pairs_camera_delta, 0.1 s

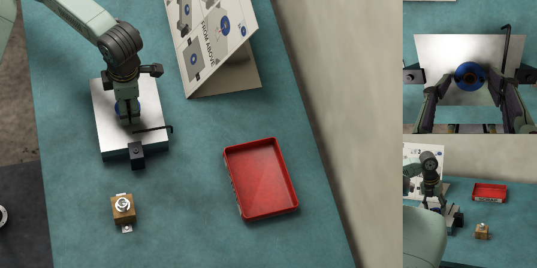R -171 -69 1544, -4 44 90, 21 88 -43, 70. Base. Camera 1443, 4 -44 -90

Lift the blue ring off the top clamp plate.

position x=+0 y=+3 z=+5 rotation rx=+0.0 ry=+0.1 rz=+0.0
